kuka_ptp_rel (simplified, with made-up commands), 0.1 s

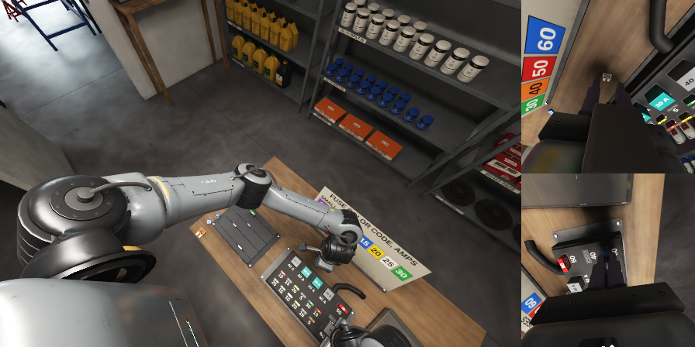R joints 68 34 -114 111 -61 -29 62, 307 -154 86, 0 0 -100, -98 -19 0, 8. L joints 49 9 -78 65 -73 -38 79, 437 22 48, 0 0 -100, -83 -55 0, 30. Torso joints 738. Base. Camera 196 55 893, 26 40 -88, 84 -55 0

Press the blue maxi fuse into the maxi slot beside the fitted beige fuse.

R: PTP_REL {A1 -0.24, A2 -0.09, A3 -0.07, A4 -0.33, A5 0.28, A6 -0.09, A7 -0.28}
R: GRIP(0.0)
L: PTP_REL {A1 -0.33, A2 0.27, A3 -0.26, A4 -0.20, A5 0.80, A6 0.06, A7 -0.68}
